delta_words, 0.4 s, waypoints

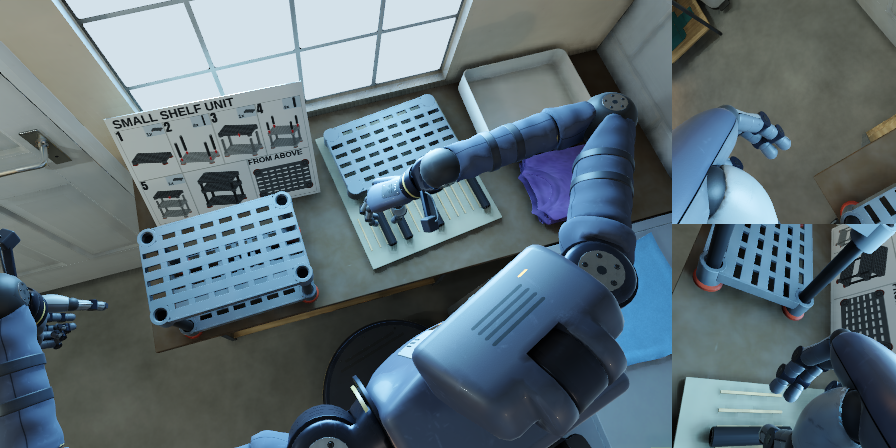R 107 949 351, 12 99 -7, -99 12 5, 27, tips 15 26 125, 23 67 126, 6 68 125, -10 40 66, -21 39 60. L -457 819 120, 45 88 14, 84 -47 25, 72, tips 15 -3 124, 24 -90 125, 6 -90 125, -10 -40 66, -21 -39 60. Base. Camera 1976, 0 94 34, 100 0 0

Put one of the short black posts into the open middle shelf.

R right 19 down 17 near 10 tipaway 6 ccw 19 tipleft 6 close 1t500500500m500500500l501500500 L left 5 up 3 near 5 close 1t500500500i500500500m500500500r500500500l500500500 B500500500
